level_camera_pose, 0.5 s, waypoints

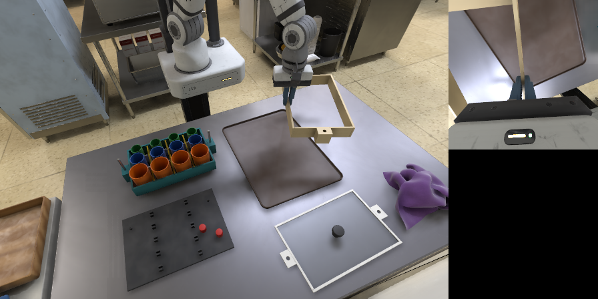R 180 496 622, 0 100 0, -100 0 6, 6. Base. Camera 649, -5 76 65, 100 7 0
R545624405500600500400500506006 B500500500

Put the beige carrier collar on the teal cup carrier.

R497624401500600500415500552000
